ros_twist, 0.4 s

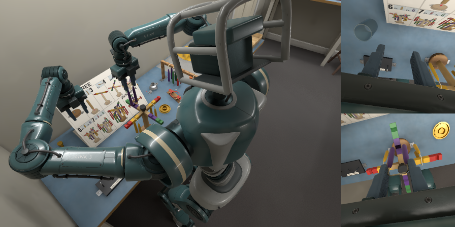R 432 56 311, 1 0 -100, 12 -99 0, 33. L 500 285 256, 0 -1 -100, 1 -100 1, 46. Base. Camera -150 354 851, 47 -44 -76, -70 -71 -3

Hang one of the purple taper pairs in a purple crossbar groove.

right_twist: {linear: {x: -0.001, y: 0.001, z: -0.083}, angular: {x: -0.01, y: -0.01, z: 0.00}}
right_gripper: {position: 0.031}
left_twist: {linear: {x: 0.000, y: 0.000, z: 0.000}, angular: {x: 0.00, y: 0.00, z: 0.00}}
left_gripper: {position: 0.046}
cmd_vel: {linear: {x: 0.000, y: 0.000}, angular: {z: 0.000}}
